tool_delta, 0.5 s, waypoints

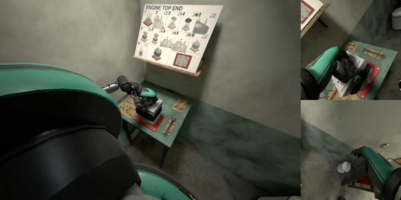R 577 148 -108, 0 100 0, 68 0 73, 96, tips 15 -12 123, 21 106 124, 4 106 125, -13 107 122, -28 104 102. L -4 449 399, 7 100 2, -90 7 -44, 5, tips 18 -32 107, 18 -60 108, 6 -44 67, -10 -41 60, -21 -41 54. Base. Head 43 45. Camera 641, 0 71 70, 100 1 0

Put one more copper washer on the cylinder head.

R500500500 L500501509500500500497t500499499i501504498m500500501r500500500l500500500 B500500500
